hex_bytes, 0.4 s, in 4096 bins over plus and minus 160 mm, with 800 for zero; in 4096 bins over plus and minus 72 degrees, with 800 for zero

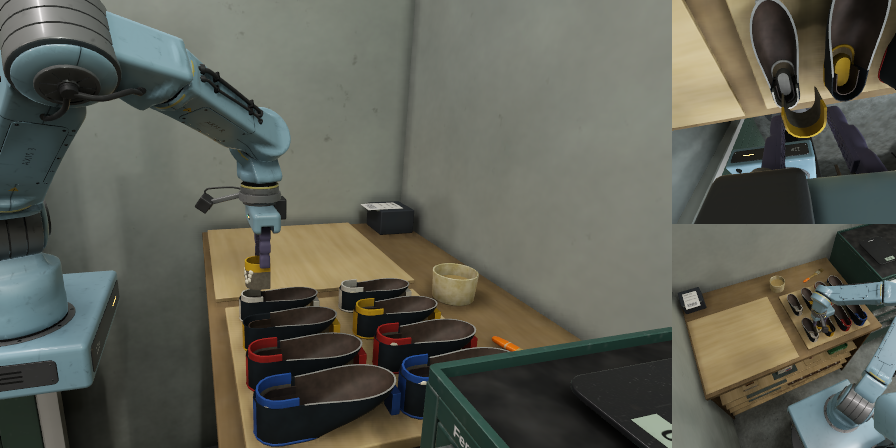R -123 272 754, 0 100 -1, 30 0 -95, 43. Camera 416, 1 28 96, 100 -3 0

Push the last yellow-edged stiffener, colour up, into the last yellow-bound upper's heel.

7F1B348E980B7F27FE7BD
